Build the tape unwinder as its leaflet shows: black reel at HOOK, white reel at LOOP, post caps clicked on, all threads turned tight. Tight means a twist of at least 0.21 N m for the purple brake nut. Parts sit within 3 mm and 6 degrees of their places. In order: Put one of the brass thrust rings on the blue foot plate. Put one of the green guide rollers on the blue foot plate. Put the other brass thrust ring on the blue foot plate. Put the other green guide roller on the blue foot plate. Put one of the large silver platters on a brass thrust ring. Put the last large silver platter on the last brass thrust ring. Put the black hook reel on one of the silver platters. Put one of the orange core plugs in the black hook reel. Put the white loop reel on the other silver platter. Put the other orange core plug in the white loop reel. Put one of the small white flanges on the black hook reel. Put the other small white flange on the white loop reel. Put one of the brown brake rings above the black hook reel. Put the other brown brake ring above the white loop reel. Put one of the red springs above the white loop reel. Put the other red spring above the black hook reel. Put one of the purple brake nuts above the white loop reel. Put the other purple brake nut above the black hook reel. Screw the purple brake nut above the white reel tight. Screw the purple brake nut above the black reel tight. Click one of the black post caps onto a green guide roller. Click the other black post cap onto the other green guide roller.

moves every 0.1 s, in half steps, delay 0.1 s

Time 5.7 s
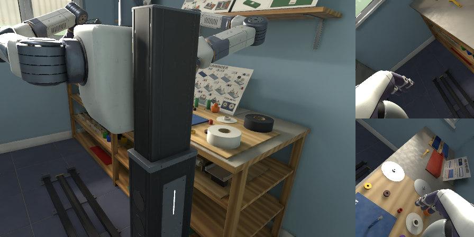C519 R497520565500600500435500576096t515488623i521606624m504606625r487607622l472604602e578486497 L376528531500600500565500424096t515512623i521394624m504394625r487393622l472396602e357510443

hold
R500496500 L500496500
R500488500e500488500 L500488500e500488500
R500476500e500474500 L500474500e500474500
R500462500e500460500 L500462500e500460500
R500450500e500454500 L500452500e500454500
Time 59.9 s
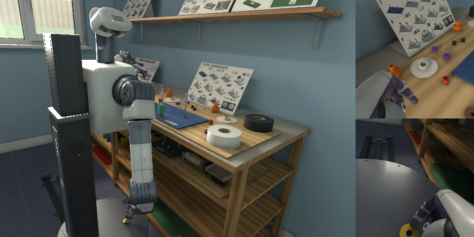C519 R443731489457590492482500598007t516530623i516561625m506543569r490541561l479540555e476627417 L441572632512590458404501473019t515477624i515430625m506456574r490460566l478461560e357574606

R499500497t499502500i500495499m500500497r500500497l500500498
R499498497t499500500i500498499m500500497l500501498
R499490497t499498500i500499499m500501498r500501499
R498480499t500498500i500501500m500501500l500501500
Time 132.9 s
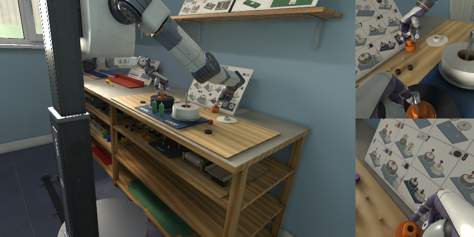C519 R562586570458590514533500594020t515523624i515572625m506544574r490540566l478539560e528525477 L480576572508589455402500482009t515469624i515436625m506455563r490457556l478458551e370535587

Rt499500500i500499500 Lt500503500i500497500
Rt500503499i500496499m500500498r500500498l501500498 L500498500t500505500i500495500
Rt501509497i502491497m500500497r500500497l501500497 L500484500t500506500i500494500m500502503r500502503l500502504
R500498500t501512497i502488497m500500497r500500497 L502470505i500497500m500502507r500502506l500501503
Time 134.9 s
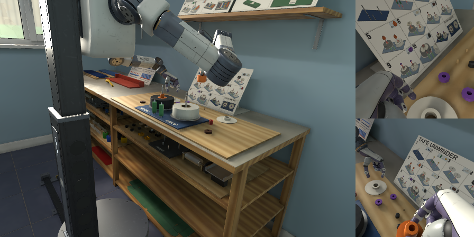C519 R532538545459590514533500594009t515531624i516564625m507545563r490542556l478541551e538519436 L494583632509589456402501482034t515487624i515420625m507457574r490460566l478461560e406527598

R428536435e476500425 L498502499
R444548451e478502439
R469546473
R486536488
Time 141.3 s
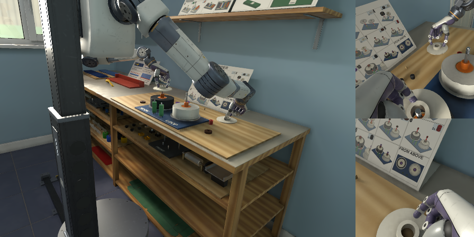C519 R572593536464590525557500582034t515513624i515580625m506543574r490540566l479539560e529531440 L480566571508590458402500482020t516477624i515429625m506456565r490458557l478459552e370531591

R498508504t500512500i500488500 L500538500
R500506500t500504500i500496500l500500499 L498526499
Rt500503500i500497500l501500500 L500514500
Rt500503500i500496500
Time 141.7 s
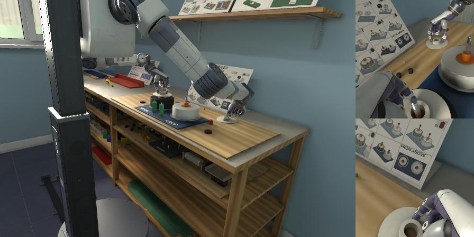C519 R572594536464590525557500582024t515519624i515574625m506543574r490540566l479539559e529531441 L480572571508590458402500482020t516477624i515429625m506456565r490458557l478459552e370533590

Ri500496500
Rt500504500i500496500
R499494502t499504500i500501500 L500500500
R499482502t500504499i501495499
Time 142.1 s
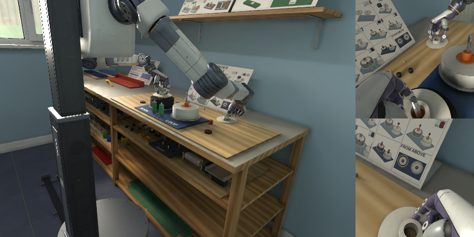C519 R572594536464590525557500582021t515522625i515572625m506543574r490540566l479539560e529531441 L480572571508590458402500482020t516477624i515429625m506456565r490458557l478459552e370533590

R493460501t500508498i501490498m500500497r500500497l500500498
R484434496t501506499i501491499l500500497e516476461 Lt499493499r500500501l500500501
R469414495t501505499i500494499m500500497r500500497e518470448
R451404495t501507499i501493499m500500497r500500497l501500497e514468442
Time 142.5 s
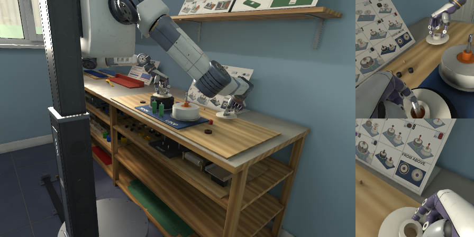C519 R569583536464590525557500582020t515522624i515570625m507543571r490540563l479539557e531527434 L480573571508590458402500482020t514477624i515429625m506456565r490458558l478459553e370533590

R433404495t501509498i501492498m500500497r500500497
R423408492t501511498i501490498m500500497r500500497l501501498
R417416491t501512498i501489498m500500497r500500497l500500498
R410426492t501513497i501487497m500500497l500500498
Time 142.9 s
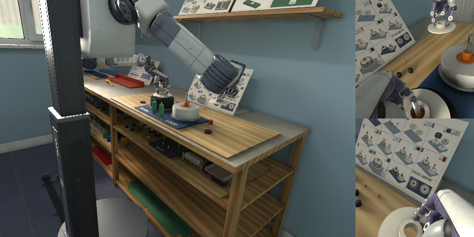C519 R557567535464590525557500582019t515523624i515570625m507543568r491540560l480539554e533523426 L480572571508590458402500482020t514477624i515429625m506456565r490458558l478459553e370533590

R401440491t501513497m500500497r500501498l500500498
R395448490
R389458488m500501498r499501498l500501499 Lt502493499
R387464489r499501499
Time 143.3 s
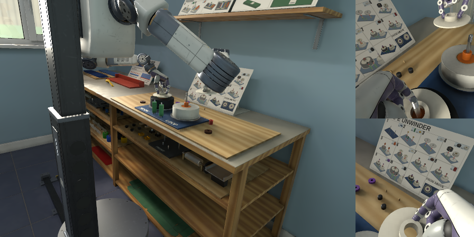C519 R535554532464590525557500582019t516523624i514570625m507544564r490541557l479540552e531520418 L480572571508590458402500482020t514477624i515429625m506456565r490458558l478459553e370533590

R394480488
R408502491m500501499r500501499l500501499
R436520494
R465528498t500511498i502489498r500501499l500501499
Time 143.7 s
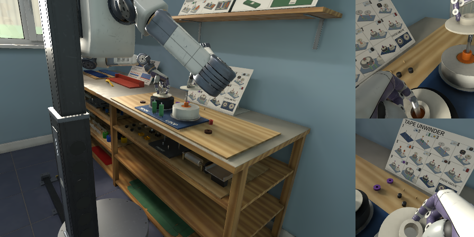C519 R518553530464590525557500582019t516523624i514570625m507545563r490542556l478541551e528523416 L480572571508590458402500482020t515477625i515429625m506456565r490458558l478459553e370533590

R489522499t500506499i502493499r500501499
R498512499t500505499i501494499m500500501r500501500l500500501
Ri501494499r500500501
Rm500499502r500500502
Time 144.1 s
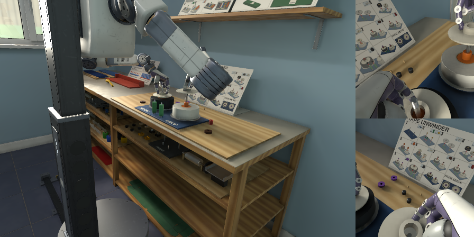C519 R515556530464590525557500582021t515522624i515571625m507545563r490543556l478541551e526525416 L480572571508590458402500482020t515477625i515429625m506456565r490458558l478459553e370533590

R500500500l501500501
hold
R502502501503500499500
R502504501504500500500
R502516501
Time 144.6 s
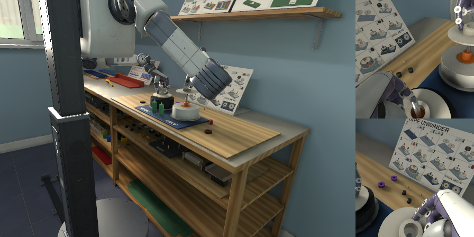C519 R515557530464590526557499582020t515522624i515571625m507544565r490543558l479541552e526526415 L480572571508590458402500482020t515477625i515429625m506456565r490458558l478459553e370533590

R500530500
R500548500
R500558500
R500558500
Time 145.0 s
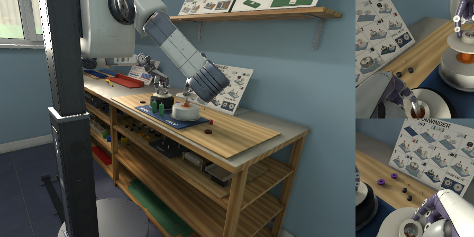C519 R515563530464589526557499582020t515522624i515571625m507544565r490543558l479541552e524527414 L480572571508590458402500482020t515477625i515429625m506456565r490458558l478459553e370533590

R498548499
R500532500
R500520500
Lt499493499
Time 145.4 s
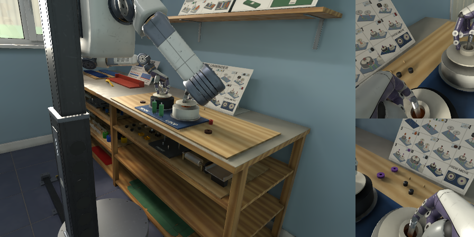C519 R515572530464589526556499583020t515522624i515571625m507544565r490543558l479541552e521530414 L480572571508590458402500482020t515477625i515429625m506456565r490458558l478459553e370533590

hold
hold
R500508500 L500508500
R500516500 L500516500t501493499
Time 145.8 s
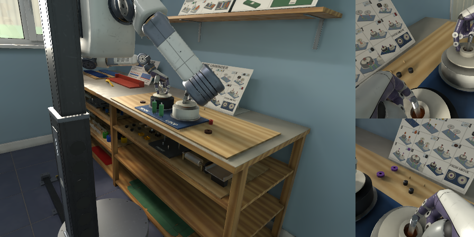C519 R515573530464589527557498582020t515522624i515571625m507544565r490543558l479541552e521530414 L480573571508590458402500482020t514477625i515429625m506456565r490458558l478459553e370533590

R500518500 L500518500
R500514500t501504499i501496499 L500514500t501494499i501505499
Rt500501500i500499500 Lt500498500i500502500
R500502500t500499500i500501500 L500502500t500501500i500499500
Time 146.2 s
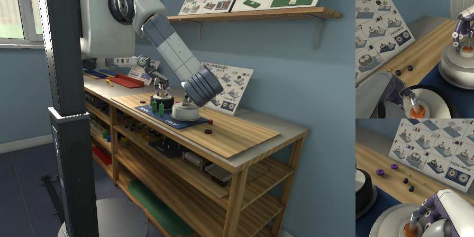C519 R515576530464589527557499582021t516522624i515571625m507544565r490543558l479541552e520531414 L480576571508590458402500482020t514477625i515429625m506456565r490458558l478459553e370534589

R500498500t500497500i500503500 Lt500503500i500497500
R500496500t500495500i500505500 L500498500t500505500i500495500
R500486500t500493500i500507500m500499504r500498503l500498502 L500484500t500508500i500493500m500501504r500502503l501501502
R502474496t500496500i500505500m500500506r500498504l500498503 L496468503i500495500m500500506r500502504l501502503
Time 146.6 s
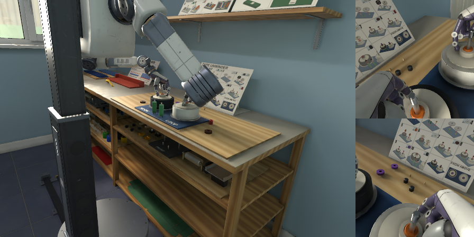C519 R515575530464589527557499582028t515517624i515576625m507544566r490542559l479541553e520531414 L480575571508590458402500482028t514483625i515423626m506456566r490458559l478459553e370533589

R511458483500504500500m500500506r500500504l500499502 L484458519t501503500m500500506r500501502l500501502
R520452465500510500500m500500505r500500504l500500502 L465458538m500500505r500500502l500500502
R534474439500518500500m500500504 L443484563r500500502l500500502
R545504417499524502500i500499500l500500502 L428512578t500499500i500501500m500500502
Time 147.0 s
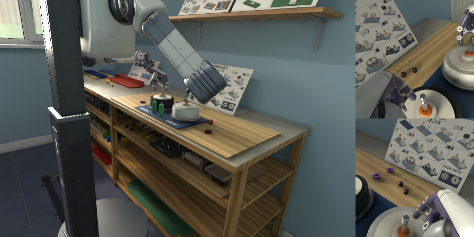C519 R519567524466589529562498579031t515515624i515579625m507543573r490541564l478540556e521525407 L474568578508590458402500482032t515486625i515421626m506457573r490460563l478460557e364527593

R551524405497528501500r500500502e485436416 L420532585498500499500r500500502l500500502
R553528406498528499500l500500502 L422534586r500500502
R554530404498530499500r500499501 L421536587r500500502l501500502
R554530404499532502500l501500502 L422538586499500502500
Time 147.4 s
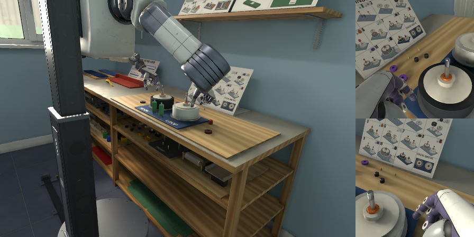C519 R530572506472590534576499565031t515515624i515578625m507544574r490541566l478539558e518513392 L459574595509590457402501482031t515485625i515422626m506457574r490460565l478460559e352516594

R553530406499530502500 L428544573r500500501
R551532409498528499500 L438550558
R546540420498526499500 L461548532
R537544438500522500500 L482536509
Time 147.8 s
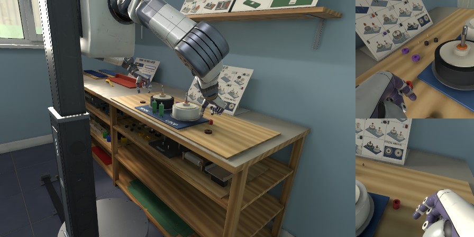C519 R540578488478590538587500549031t515515624i515578625m507544574r490540566l479539559e513503383 L447583607508590457402500481031t515485625i515422626m506457574r490460566l479461560e349515593

R523542465500514500500 L496520498
R508534488
R500520500498502499500
R499508502
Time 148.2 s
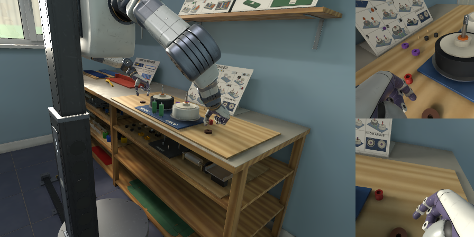C519 R543585484481590540590500544031t515515624i515578625m507544574r490540566l479540559e509507382 L446585606508590457402500482031t515485625i515422626m506457574r490460566l479461560e349516592

hold
L500500500
hold
R498506504 L502508496
R495518509 L502520492498500499500
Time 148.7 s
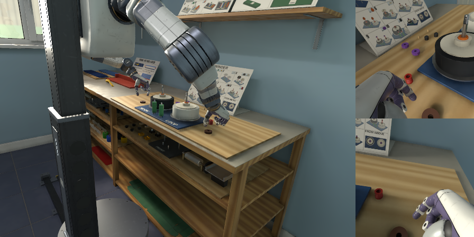C519 R543585484481590540590500544031t515515624i515578625m507544574r490540566l479540559e509507382 L446586606508590457402500482031t515485625i515422626m506457574r490460566l479461560e349516592

R494532512 L503532486
R492538516 L502538483
R492536516 L502536483
R494532512 L503532486
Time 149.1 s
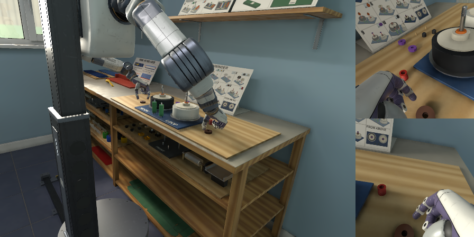C519 R541591487481590540590500544031t515515624i515578625m507544574r490540566l479540559e507513384 L447592604508590456402500482031t515485625i515422626m506457574r490460566l479461560e350519590

R495522509 L501522489
R497516505 L502516492
R498508504t500512500i500488500 L500508496t500488500i500512500
R499506502 L500508496
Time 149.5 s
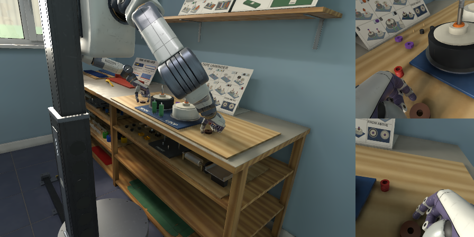C519 R541595488481590540590500544028t516516624i515575626m507544574r490540566l479540559e505519386 L447595602508590457402500482029t515485625i515425626m506457574r490460566l479461560e351522589

R501506503499500502500t499504500i500499500 L500510496i500507500
Rt499505499i500494499m500500499 Lt499494499i500503499
Rt500509498i501490497m500500497r500500497l500500497 Li501504499
R500506500t500513497i501487497 Lt499491498i501509498m500500499r500500499l500500499
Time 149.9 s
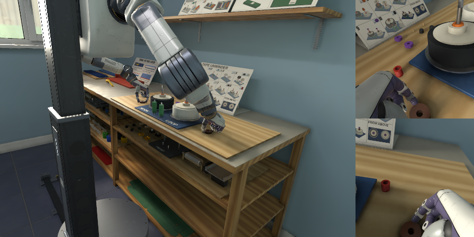C519 R541595489481590540590500544018t516523624i515569625m507544574r490540566l479540559e505519387 L447595602508590457402500482020t517479625i515432625m506457574r490460566l479461560e351522589

Rt500511498m500500497r500500497 Lt499486497i501512497m500500497r500500497l500500497
Rt500511498m500500497r500500497l501500498 Lt499484497i501512497
R500498500m500500497r500500497l501501498 L501502498m500500497r500500497l501500497
R500486500m500500497r500500497l501501498 L501490498m500500497r500500497
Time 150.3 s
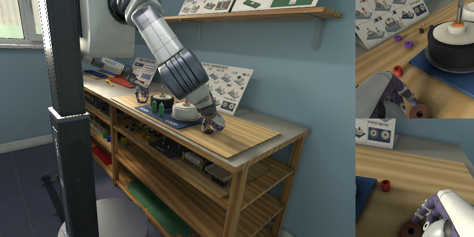C519 R541595489480590540590500544016t516525624i515568625m507544569r490540561l479540556e505519387 L447595602508590457402500482018t517479625i515435625m506457571r490460563l479461557e351522589

R496462507i502488497m500500497r500500497l500500498 L508466493m500500497l501499498
R487436520500496500500t500507499i501492499m500500497l500500498e523468494 L516438486t500487497i501509497m500500497r500500497l500500498
R474420541500492500500t501504499i501495499m500500497r499501498l500500498e532472503 L531420471t500492498i501506499m500500497l500500498
R464416560500488500500m500501498r499502499l500501499e534490517 L547416457t501493499i501505499m500500497r500499498l500500498
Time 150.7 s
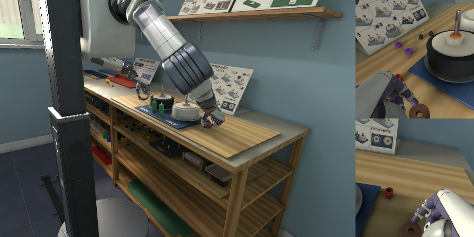C519 R539587491480590539589501545017t515524624i515568625m507544565r491540558l479540553e507516386 L449588600508590457402500482017t516477624i515433625m506456567r490460560l479460554e349519590

R456418572500486500500m500501500e528510528 L558416449i501507499m500499498l500499499
R455416578500486500500t500506499r500502500e531520536 L563414447t500492499i501509498r500499499l500499499
R454416575500486500500t500508499i501493499e530528547 L562416446t500491498i501510498m500499499r500499499
R454416575500484500500t500509498i501492498m500500499r500501499l500500499 L561416444t501489497i502511497r500499498l500499499
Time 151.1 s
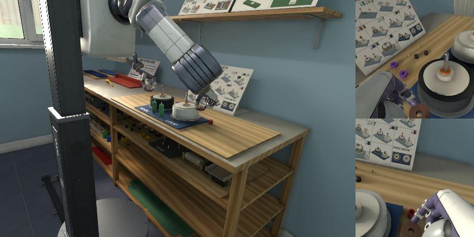C519 R530570505477590537585500552018t516524624i515568625m507545565r490542558l479541552e513516390 L460571590508590457402500482018t516477625i515433625m507456565r490459558l478459552e351515594

R452420579502484501500t501510498i501490498 L563418443t501488497i502512497m500500499l500499499
R452428583502484501500t501511498i501489497m500500498 L567426440t501487497i502513496m500500499r499499499
R452448583500486500500i501488497r500501499l500501499 L567448440r499499499l500500499
R454478575500488500500t501509498i501490498 L562478446
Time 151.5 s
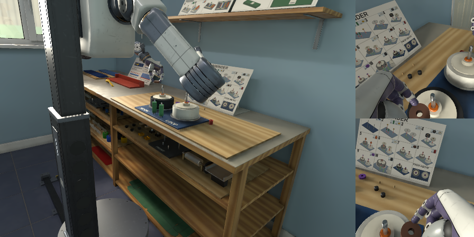C519 R521555521473590535579500561017t515524624i515568625m507545563r490542557l478541551e518525404 L473555578508590457402500482018t516477624i515434625m507455563r490458557l478458551e361520597

R466506557500492500500t501511498i501489498 L545506460t500491498i501509498
R480522530t501510498i502491498 L524522476t500494499i501505499l501500500
R493522510t501506499i501494499 L507522490m500500501r500500501l501500501
Rt501504499i501496499m500500501r500499501l501499501 Lm500500502r500500502l501501502
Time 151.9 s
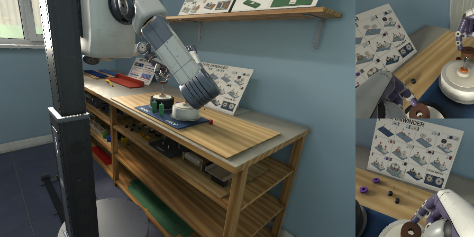C519 R515556530471590533576500565017t515524624i515568625m507545563r490543556l478542551e519534417 L481557572508590457402500482018t516478624i515433625m507455563r490457556l478458551e371527596

Rm500500502l501499502 Li501506499
Rr500499502
Rm500499502
hold
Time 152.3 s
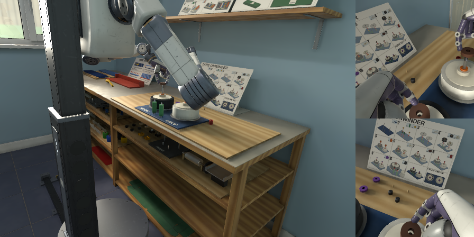C519 R515557530471590533576500565018t516524624i515568625m507545565r490542558l479541552e518534417 L481557571508590457402500482018t516477624i515433625m507455565r490457558l479459553e371527595

R500502500 L499500502
R502504501
R502508501 L500502504499500497500
R502512501
R500516500 L499506502
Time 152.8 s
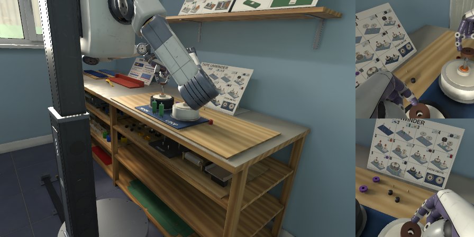C519 R515558531471590534576500565018t516524624i515568625m507544566r490542558l479541553e517534417 L481558572509589456402501482018t516477624i515433625m507455565r490457558l479459553e370527595

R500518500 L500510500
L500516500
L500516500
R500500500 L500512500
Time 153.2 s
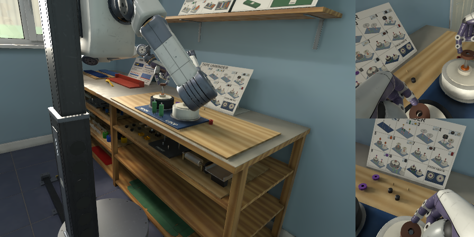C519 R515561531471590533576500565018t516524624i515568625m507544566r490542558l479541553e517535416 L481559572509589456402501482018t516477624i515433625m507455565r490457558l479459553e370528595

hold
hold
hold
R500516500 L500514500
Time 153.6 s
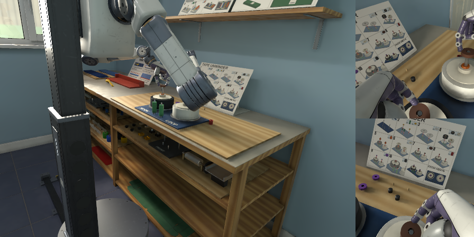C519 R515561531471590534576500565018t516524624i515568625m507544566r490542558l479541553e517535416 L481561572510589456402501482018t516477624i515433625m507455565r490457558l479459553e370528594

R500532500 L500530500
R500546500 L500546500
R500546500 L500548500
R500538500 L500540500
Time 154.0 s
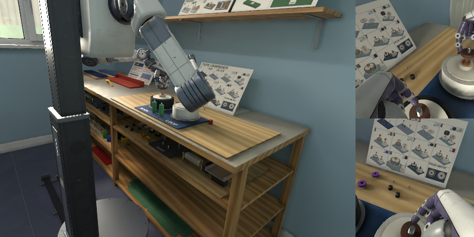C519 R515566531471590533576500565018t516524624i515568625m507544566r490542558l479541553e515536416 L481566572510589456402501482018t516477624i515433625m507455565r490457558l479459553e370529593

R500524500t500503499i500496499 L500524500t501496500i501505499m500500501r500501500
Rt500501500i500499500 Lt500499500i500502500r500501500
Rt500499500i500501500 Lt500501500i500499500m500500499r500499500
Rt500497500i500504500 L500498500t500503500i500497500m500500499r500499500
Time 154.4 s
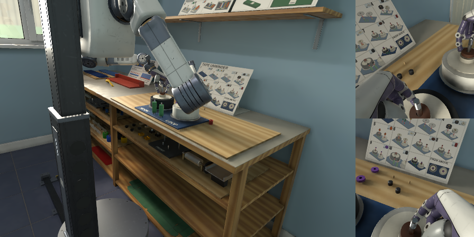C519 R515571531471590533576500565018t516523624i515568625m507544566r490542558l479541553e513537415 L481571572510589456402501482019t517478625i515433626m507455566r490458558l479459553e370531591

R500496500t500495500i500505500 L500496500t500505500i500495500
R500486500t500494500i500507500m500500504r500500502l500498502 L500484500t499506500i500491500m500501504r500502503l500500502
R503474499t500497500m500500506r500500504l500499504e516488499 L500472504t499503500i500493500m500501507r500502504
R515460492m499500506 L495460522t499500500i500497500m500501507r500501502l501502503
